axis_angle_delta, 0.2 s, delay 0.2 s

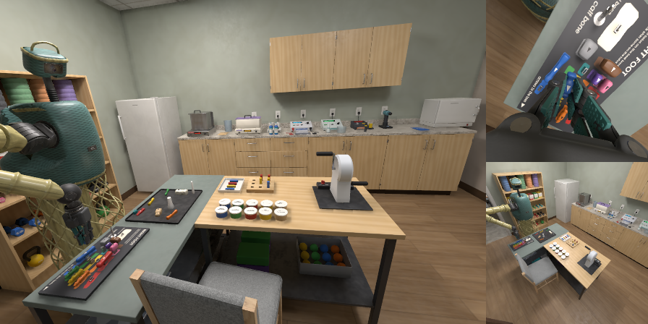R 448 -411 115, 1 0 -100, 95 31 1, 14. Base. Camera 1313 -1060 712, -16 93 -33, 99 15 -6

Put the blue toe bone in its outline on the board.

position: -2.4 -5.1 -1.2; rotation: -0.02 0.01 -1.00 13.8; gripper: 0.0
base: 0.0 0.0 0.0
